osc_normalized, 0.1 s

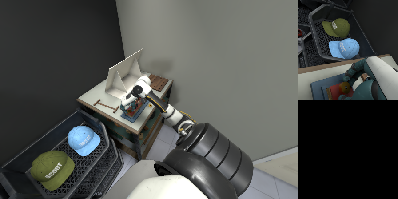R 441 -280 68, 0 0 -100, 53 85 0, 25, tips 15 27 125, 24 67 125, 6 67 125, -10 41 66, -22 39 59. Base. Head -46 45. Camera 63 -72 603, 48 -50 -72, -72 -70 1

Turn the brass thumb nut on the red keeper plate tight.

[-0.001, 0.004, -0.004, 0.000, 0.000, 0.000, 0.68, 0.000, 0.019, 0.000, 0.000, -0.015, 0.000, 0.000, -0.016, 0.000, 0.000, 0.000, 0.000, 0.000, 0.000, 0.000, 0.000, 0.000, 0.000, 0.000, 0.000]
